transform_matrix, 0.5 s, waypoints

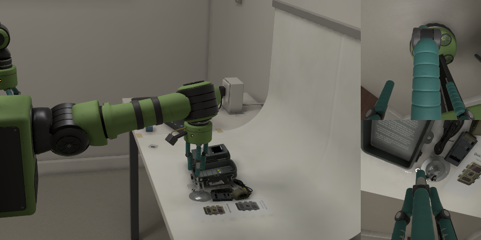R 337 -585 830, 0 0 -100, -61 -79 0, 30. L 412 -41 997, 0 0 -100, 0 -100 0, 102. Camera -1060 -217 1512, 92 -21 -34, -21 -98 2
right matrix: 0.790 -0.613 0.001 0.337 -0.613 -0.790 -0.003 -0.585 0.003 0.002 -1.000 0.830; gripper: 0.030
left matrix: 1.000 0.000 0.000 0.412 0.000 -1.000 0.001 -0.041 0.000 -0.001 -1.000 0.997; gripper: 0.102

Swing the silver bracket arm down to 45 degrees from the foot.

right matrix: 0.790 -0.613 0.000 0.328 -0.613 -0.790 -0.003 -0.565 0.002 0.002 -1.000 0.890; gripper: 0.102
left matrix: 1.000 -0.001 0.000 0.412 -0.001 -1.000 0.000 -0.041 0.000 0.000 -1.000 0.997
